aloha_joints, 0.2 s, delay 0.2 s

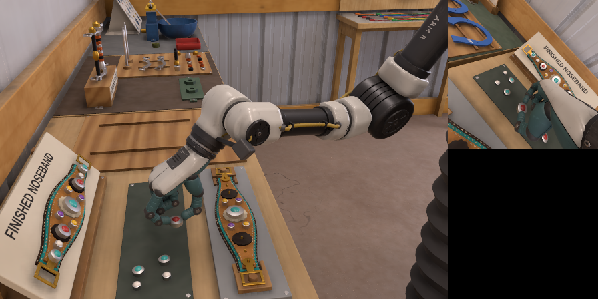R joints 11 19 90 15 -62 6, 516 -362 40, 3 0 -100, 99 -10 3, 10, tips 18 29 107, 19 64 108, 6 45 64, -10 42 57, -22 42 51. Torso joints 435. Base. Camera 749 207 498, -45 -77 -46, -86 51 0
[0.198, 0.339, 1.567, 0.270, -1.084, 0.104, 0.11, 0.018, 0.029, 0.107, 0.019, 0.064, 0.108, 0.006, 0.045, 0.064, -0.010, 0.042, 0.057, -0.022, 0.042, 0.051, 0.435, 0.000, 0.000, 0.000]

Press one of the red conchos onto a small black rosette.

[-0.024, 0.244, 1.867, 0.138, -1.161, 0.177, 0.00, 0.018, 0.037, 0.104, 0.020, 0.055, 0.104, 0.006, 0.045, 0.063, -0.011, 0.043, 0.056, -0.022, 0.042, 0.051, 0.435, 0.000, 0.000, 0.000]
